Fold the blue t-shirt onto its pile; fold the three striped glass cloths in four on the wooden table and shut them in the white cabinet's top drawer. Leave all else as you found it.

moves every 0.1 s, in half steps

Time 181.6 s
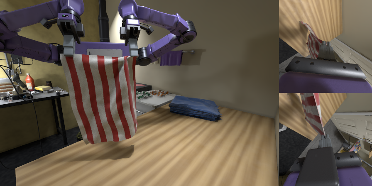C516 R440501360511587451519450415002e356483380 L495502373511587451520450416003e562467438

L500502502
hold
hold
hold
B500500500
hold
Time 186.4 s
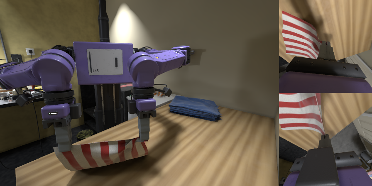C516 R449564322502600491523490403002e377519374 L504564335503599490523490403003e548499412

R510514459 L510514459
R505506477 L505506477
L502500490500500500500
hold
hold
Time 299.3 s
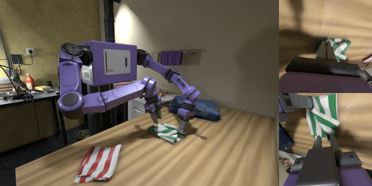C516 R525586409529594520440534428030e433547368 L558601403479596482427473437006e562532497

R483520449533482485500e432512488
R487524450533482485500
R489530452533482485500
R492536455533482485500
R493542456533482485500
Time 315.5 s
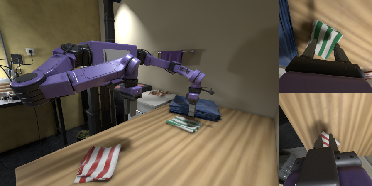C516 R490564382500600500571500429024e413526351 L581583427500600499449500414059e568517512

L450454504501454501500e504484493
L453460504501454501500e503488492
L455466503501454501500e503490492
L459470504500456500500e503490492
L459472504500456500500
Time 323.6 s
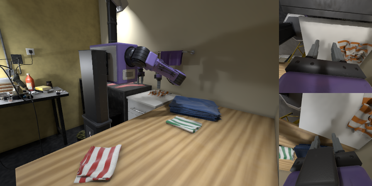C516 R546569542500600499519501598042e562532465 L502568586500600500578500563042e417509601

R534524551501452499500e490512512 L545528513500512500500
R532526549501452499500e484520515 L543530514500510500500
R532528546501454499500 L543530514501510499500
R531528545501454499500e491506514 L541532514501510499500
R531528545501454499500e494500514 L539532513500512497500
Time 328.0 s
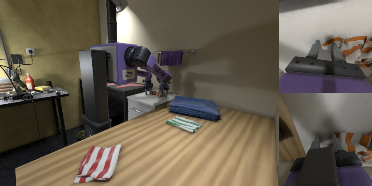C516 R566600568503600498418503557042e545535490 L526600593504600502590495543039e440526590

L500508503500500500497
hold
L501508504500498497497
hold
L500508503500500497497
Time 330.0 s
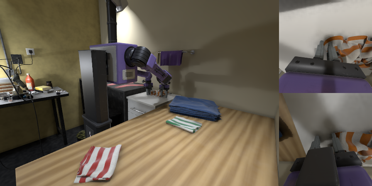C516 R566600568503600498418503557042e545535490 L527600593505600502590494543016e440525590

L497506503
L497506503499500501496
hold
R500506503 L497506503499500501497
hold
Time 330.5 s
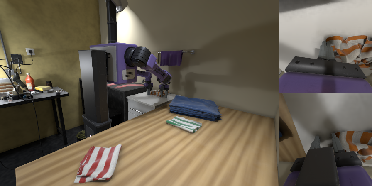C516 R566600568503600498418503557042e545535490 L527600593505600502590495543002e440525590

L497508503500500500497
hold
hold
L497508503500500500504
hold
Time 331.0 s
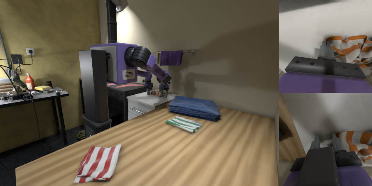C516 R566600568503600498418503557042e545535490 L527600593505600502590494543002e440525590

hold
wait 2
L494500505
L488496511e506500497
L480492519e497498503
L471490527499504501500e491498505
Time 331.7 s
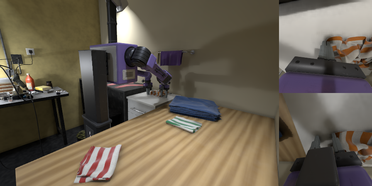C516 R566600568502600498418503557042e545535490 L525599595505600503590494543002e439525591

R500506503 L466492534
L465496538500506500500
L465498538500506500500
L466500537500506500500
L471502533
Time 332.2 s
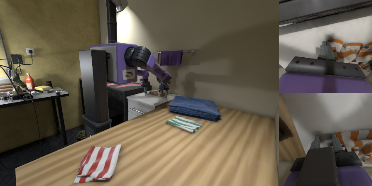C516 R566600568502600498418503557042e545535490 L519597602505600502592494539002e432524594

L476504527500502500500
hold
hold
L497502503
hold
hold
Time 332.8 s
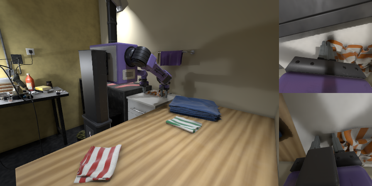C516 R566600568503600498418503557042e545535490 L516597605505600502592494538002e429523595

hold
R497504497 L497504500
R495504491 L494504497
R489504483 L490504493e507506496
R488504476 L486502488
R484504471 L486502485
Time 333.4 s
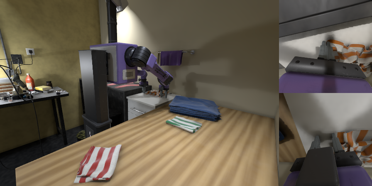C516 R564600565503600498418504557042e547537486 L514597603505600502592494538002e428524595

R484504468 L485502487
R483504470 L485504487
R485504470 L485504487
R485504475e516518455 L488504490
R489504480 L489504491
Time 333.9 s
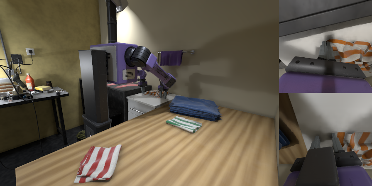C516 R561600558503600498418503557042e550539479 L512597600505600503592494538002e425524596

R492504488
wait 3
L499502501
hold
hold
R499494501
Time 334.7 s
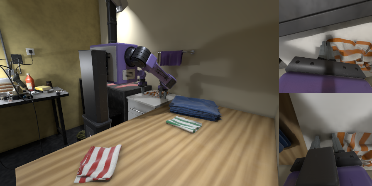C516 R561600557503600498418503557042e550541477 L511597600505600502592494538002e424524596

R499486501500502500500
R498480504501512499500
R497482506503522500500
R493488507503534500500e508502485
R491494505503542503500e505504485
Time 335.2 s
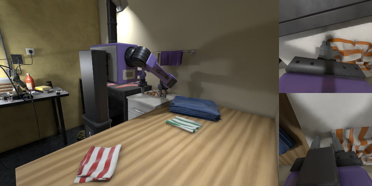C516 R560596558503600499424503565042e551540477 L511597600505600502592494538002e424524596

R490496507503546503500e503506483
R490498507503546503500e505504482
R488500508504546502500e506506483
R488500508504546502500e506506480
R488500508506546503500e506506480
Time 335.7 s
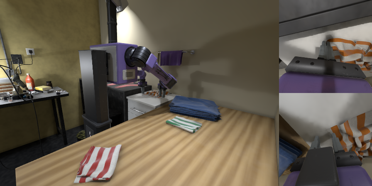C516 R559596559501600501450500587042e551540477 L511597600505600502592494538002e424524596

R487500509506546503500e505506482
R486502508506546503500e505508482
R483502508503546503500e503508483
R486502508503538503500
R487502507501530501500
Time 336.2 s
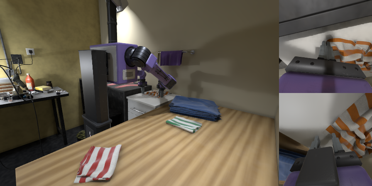C516 R556595560500600505484495599042e550541476 L511597600505600502592494538002e424524596

hold
R494502503500508500500
hold
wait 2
R496506501
R492512500
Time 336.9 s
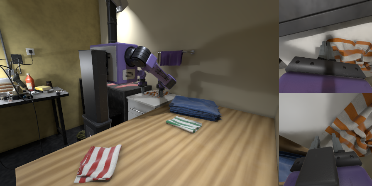C516 R555595561500600505489495599042e550541476 L511597600505600502592494538002e424524596

R490520498
R490524498
R493524498
R494520500
R496514501
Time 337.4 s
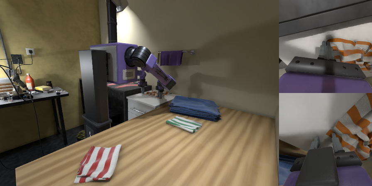C516 R553600560500600505489495599042e549543476 L511597600505600502592494538002e424524596

R499508501
hold
hold
R499504501500500500497
hold
R500504503500500500497
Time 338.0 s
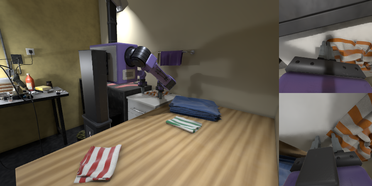C516 R553600560500600505489495599039e549543476 L511597600505600502592494538002e424524596

R500504503500500500497
hold
R498502504501500499497
hold
R499502501500500500497
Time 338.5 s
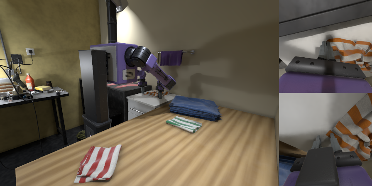C516 R553600560500600505489495599033e549543476 L511597600505600502592494538002e424524596

R499504501e503508483
R499504501500500500497
hold
R499502501500500500497
hold
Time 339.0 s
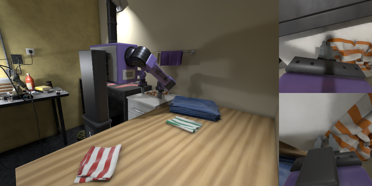C516 R553600560500600505489495599024e549543476 L511597600505600502592494538002e424524596

R499502501500500500497
hold
R499504501500500500497
hold
R499504501500500500497
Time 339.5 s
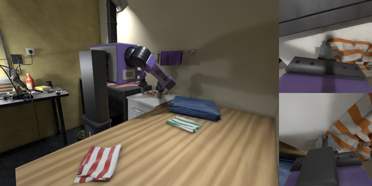C516 R553600560500600505489495599015e549543476 L511597600505600502592494538002e424524596

hold
R499502501500500500497
hold
R499502501500500500497
hold
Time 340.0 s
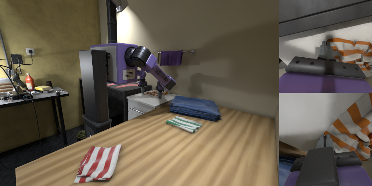C516 R553600560500600506489494599009e549543475 L511597600505600502592494538002e424524596

R499504501500500500497
hold
R499504501499500501497
hold
hold
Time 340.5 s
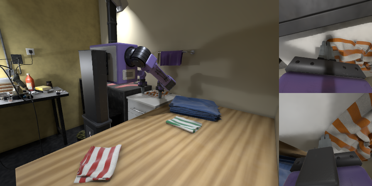C516 R553600560499600505489495599002e549543475 L511597600505600502592494538002e424524596

R498504504499500499507
hold
hold
R499504501
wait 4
R499504501500500500504
R499500501 L499500501
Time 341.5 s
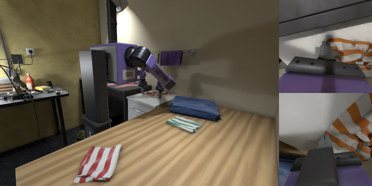C516 R553600560500600505489495599002e549543476 L511597600505600502592494538002e424524596

R499484501 L497490500500496500500
R499464501501502501500e516494482 L494474497499490499500
R497444500501514507500e521488478 L492458494493486496500
R496434498504526513500e531480474 L489450491489482491500
R495436494504536519500e539470466 L488448490485482490500
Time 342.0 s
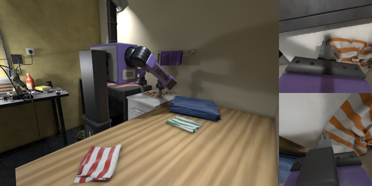C516 R553592560497600506495494600002e551541475 L510591599507600500589493544002e421521598

R493442490505540520500 L488452490483482488500
R489446485505542523500 L490450490482484487500e479488506
R488442484506542524500 L491448487481484485500e474492505
R486430483511540523500e540474438 L488436484482486481500
R487416480515536522500e545464428 L484424482484486480500
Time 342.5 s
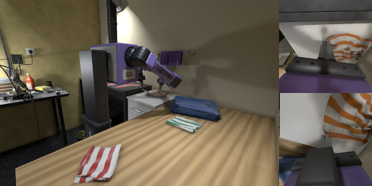C516 R551579557485598514526490596002e558536468 L508579596518598490582491556002e412519599

R485402475516532520500 L482408478484488477500
R483396473519528520500e544452415 L481398474485488475500
R484390471521526519500 L481392474487490477500
R484390471519524518500 L481390474487490477500
R481388471519524518500e531444413 L481390474487492477500e465470500
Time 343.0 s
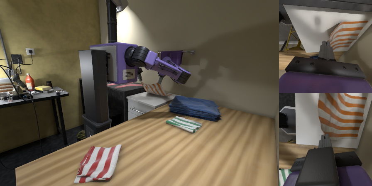C516 R549557551477592532548482586002e566526455 L505558591536592483575483564002e399512600

R480388472521522516500e527436415 L481388474487492477500e468472497
R481388474519518512500e523432416 L480390472492494480500e475474499
R481388474517512506500e515440428 L480390472496496481500
R481390474515506502500e511440435 L480392472501498483500
R480390472516504499500e506440439 L480392475502500485500
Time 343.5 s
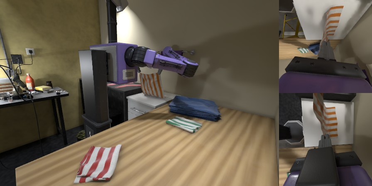C516 R545533544475585547560475576002e571513443 L501534584550585481569475568002e388505599

R481390474516504499500 L480390478502500485500
R480390472516504499500 L478390477502500485500
R480390475516504499500e498446439 L478392474502498485500
R480392475516504499500e496448443 L480394475502498485500
R481406480513504499500e493462449 L481410480502500487500
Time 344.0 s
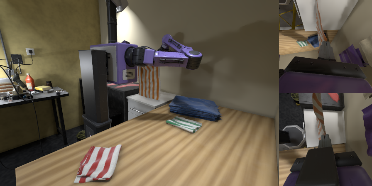C516 R542510538478579557562466571002e572501436 L497510579559579483565466568002e383498597

R485428484510504499500e492472456 L485430487502500490500
R490458493e493482460 L490460493
R497482500503500500500e494496462
Re494502467
hold
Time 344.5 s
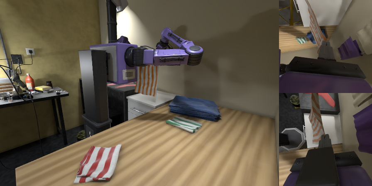C516 R540500536479576561563462568002e571497434 L495500576563576484563463568002e383496597

hold
hold
hold
R496500504 L494504503
R496500504
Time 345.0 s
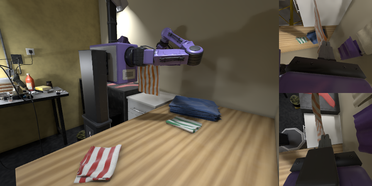C516 R540500536479576561563462568002e571496434 L496500576563576484563463568002e383496597

L496504504
hold
hold
L497504503
hold
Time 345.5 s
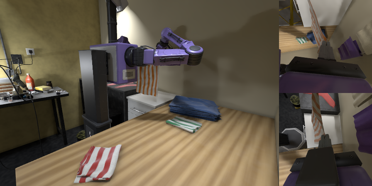C516 R540500536479576561563462568002e571496434 L495500577563576484563463568002e382496597

hold
hold
hold
hold
hold
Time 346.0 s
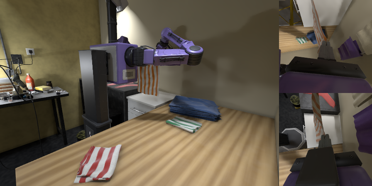C516 R540500536479576561563462568002e571496434 L495500577563576484563463568002e382496597

hold
hold
hold
hold
hold
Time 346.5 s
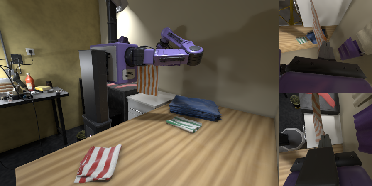C516 R540500536479576561563462568002e571496434 L495500577563576484563463568002e382496597

hold
B500500499
B500500494
B500500487
B500500479
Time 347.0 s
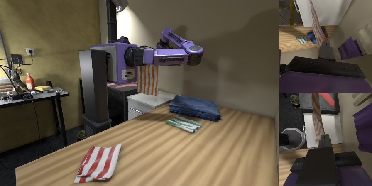C516 R540500535479576561563462568002e571496433 L496500576562576483564463568002e384496598

B500500472
B500500465
R499502501 B500500458
L499502501 B500500452
R499502502 B500500446
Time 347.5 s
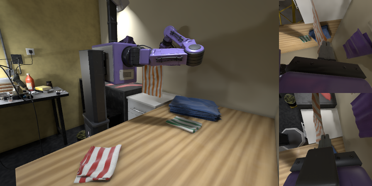C516 R547500522488576564572462559002e565496417 L509500568560576475572463559002e400496604

R499500502500502500500 B500500440
L499504502 B500500434
R499500502 B500500429
B500500425
R497502501 B500500420
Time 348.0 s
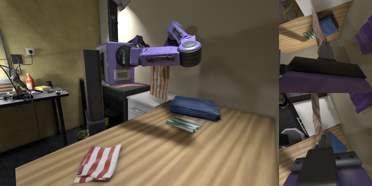C516 R557500497503576565583463540002e548496390 L530501551552576462583463541002e430496610

L488500497499502497500 B500500416
B500500414
B500500412
B500500410
B500500408
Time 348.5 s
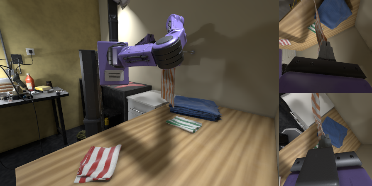C516 R556500462522576561591462514002e517496362 L547500521539576448591462514002e470496608

B500500407
L498502502500500500500 B500500407
B500500407
B500500408
B500499409
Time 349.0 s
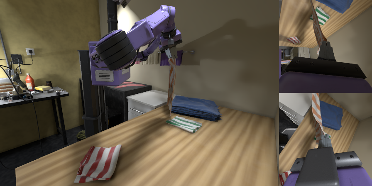C516 R547500428540576551591462485002e476496343 L557501488521576438591463485002e512496592

B500499412
B500499414
B500499417
L495500504 B500499420
B500499425
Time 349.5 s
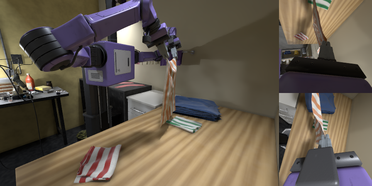C516 R529500397553576538583463458002e435497339 L556501451502576435583463458002e545495565

B499499430
B499500433
B499500439
B500500446
B500500453
